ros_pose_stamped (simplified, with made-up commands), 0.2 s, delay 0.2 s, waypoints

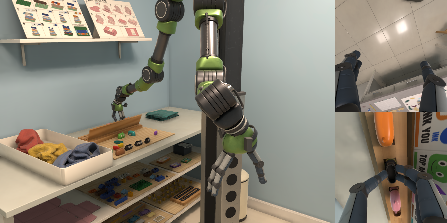R 292 -706 67, -2 2 -100, -52 85 3, 15, tips 0 -16 145, 12 16 146, -12 17 146. L 253 740 271, 0 0 -100, -100 0 0, 126, tips 0 75 145, 12 -74 147, -12 -74 147. Base. Camera 662 1355 632, -33 -92 -23, -94 34 -1
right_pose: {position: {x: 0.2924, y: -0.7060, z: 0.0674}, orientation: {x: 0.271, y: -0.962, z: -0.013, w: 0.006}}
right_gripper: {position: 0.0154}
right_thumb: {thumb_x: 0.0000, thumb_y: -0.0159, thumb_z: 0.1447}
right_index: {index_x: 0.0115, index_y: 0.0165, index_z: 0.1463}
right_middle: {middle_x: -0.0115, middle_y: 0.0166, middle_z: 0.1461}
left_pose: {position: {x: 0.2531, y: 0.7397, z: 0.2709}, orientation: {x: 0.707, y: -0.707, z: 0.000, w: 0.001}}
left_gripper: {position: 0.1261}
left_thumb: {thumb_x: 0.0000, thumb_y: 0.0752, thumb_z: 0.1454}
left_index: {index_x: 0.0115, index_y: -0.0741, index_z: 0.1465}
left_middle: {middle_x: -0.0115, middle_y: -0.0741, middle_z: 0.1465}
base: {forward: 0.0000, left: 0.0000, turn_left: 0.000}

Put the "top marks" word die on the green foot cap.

right_pose: {position: {x: 0.2921, y: -0.7050, z: 0.0631}, orientation: {x: 0.271, y: -0.962, z: -0.013, w: 0.007}}
right_gripper: {position: 0.0007}
right_thumb: {thumb_x: 0.0000, thumb_y: -0.0068, thumb_z: 0.1415}
right_index: {index_x: 0.0115, index_y: 0.0077, index_z: 0.1434}
right_middle: {middle_x: -0.0115, middle_y: 0.0078, middle_z: 0.1432}
left_pose: {position: {x: 0.2538, y: 0.7399, z: 0.2703}, orientation: {x: 0.707, y: -0.707, z: 0.000, w: 0.001}}
base: {forward: 0.0004, left: 0.0003, turn_left: 0.000}
